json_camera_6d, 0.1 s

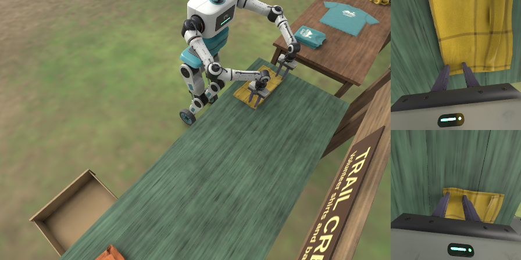R 405 -190 1456, -3 51 86, -73 -60 33, 40. L 652 -412 1592, -2 51 86, -73 -59 33, 40. Base. Camera 1965, 2 -51 -86
{"right": {"position": [0.405, -0.190, 1.456], "rotation": [-0.681, 0.622, -0.386, -0.732, -0.597, 0.330], "gripper": 0.040}, "left": {"position": [0.652, -0.412, 1.592], "rotation": [-0.682, 0.622, -0.385, -0.731, -0.595, 0.335], "gripper": 0.040}, "base": [0.000, 0.000, 0.000]}

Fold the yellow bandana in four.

{"right": {"position": [0.405, -0.189, 1.457], "rotation": [-0.681, 0.622, -0.386, -0.732, -0.597, 0.330], "gripper": 0.037}, "left": {"position": [0.652, -0.412, 1.593], "rotation": [-0.679, 0.624, -0.387, -0.734, -0.592, 0.333], "gripper": 0.042}, "base": [0.000, 0.000, 0.000]}
